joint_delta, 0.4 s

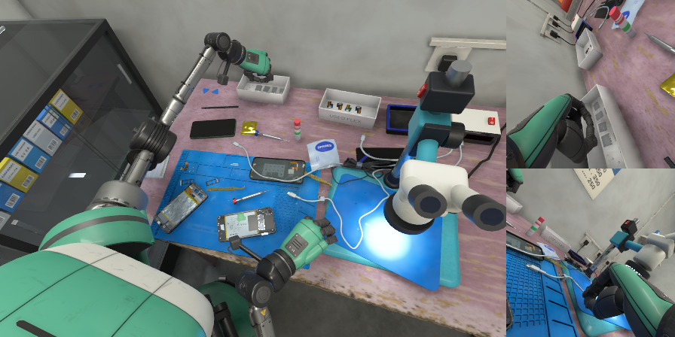R joints 42 8 -58 125 -31 -77 41, 515 86 49, 61 10 -79, 76 24 61, 0, tips 13 40 123, 22 48 125, 4 50 125, -12 51 122, -28 53 109. L joints 78 60 -23 51 72 -74 -66, 642 617 61, 16 33 -93, -83 56 6, 0, tips 17 -40 106, 20 -51 107, 7 -44 65, -11 -42 58, -22 -41 53. Torso joints 95. Camera 362 -77 694, 13 52 -84, 88 -45 -15

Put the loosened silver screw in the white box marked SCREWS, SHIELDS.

R500500500500500500500501t502503500i500502500m500500500r500500500l500501500 L469488507479507534472500t500496498i500502499m500500500r500500500l500500501
